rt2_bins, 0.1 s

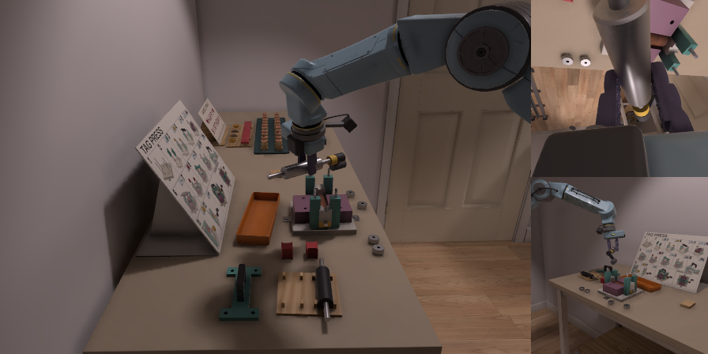R 730 79 193, 15 -21 -97, 98 -7 17, 27. Base. Camera 127 605 529, 76 -51 -41, -57 -82 -3

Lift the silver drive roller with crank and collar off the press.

0 121 140 115 127 123 101 255 128 128 128
